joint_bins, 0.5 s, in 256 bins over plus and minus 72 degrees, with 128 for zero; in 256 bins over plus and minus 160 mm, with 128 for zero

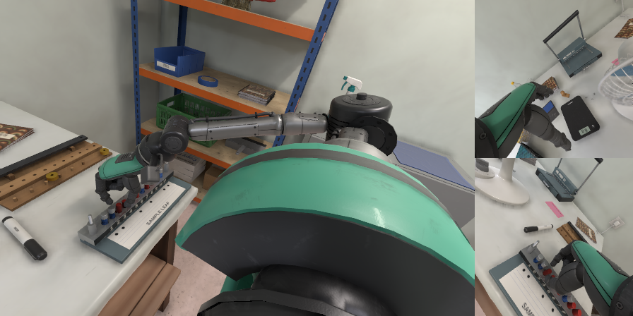R joints 81 109 -85 130 84 -34 3, 416 -365 815, 4 2 -100, 94 34 5, 12, tips 15 28 124, 16 65 126, 7 44 65, -10 42 58, -22 40 52. L joints 104 53 -45 106 73 -109 41, 516 242 1132, 0 0 -100, -100 0 0, 96, tips 15 12 123, 21 -106 124, 4 -106 125, -13 -107 122, -28 -104 102. Torso joints 164. Base. Head -72 30. Camera 130 -86 1223, 15 -82 -55, -93 -31 22

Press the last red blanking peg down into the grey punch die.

128 137 128 132 135 129 120 37 128 128 128 128 128 128 127 129 132 128 127 130 128 127 130 128 128 128 128 128 128 128 255 128 128 128 128 128 128 128 128 128 128 128 128 128 128 128 128 128 128 128 128 128
